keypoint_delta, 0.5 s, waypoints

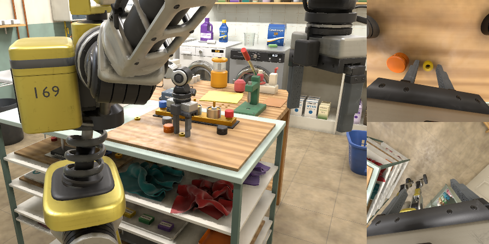R 213 168 511, 0 100 0, 33 0 -95, 110. L -6 456 1148, 0 100 0, 75 0 -66, 43. Base. Camera 482, 0 34 94, 100 0 0

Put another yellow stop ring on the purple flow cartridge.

L500500500468499528533499472 B500500500
